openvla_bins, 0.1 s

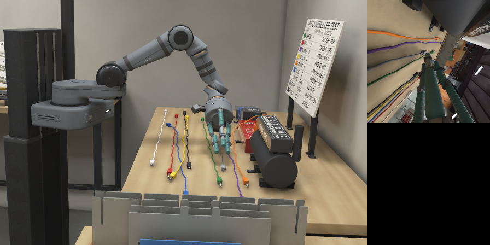R 127 82 1512, 2 69 -73, 89 -35 -30, 28. Base. Camera 1347, 3 -97 -23

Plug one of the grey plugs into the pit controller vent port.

128 130 128 128 128 128 55 128 128 128
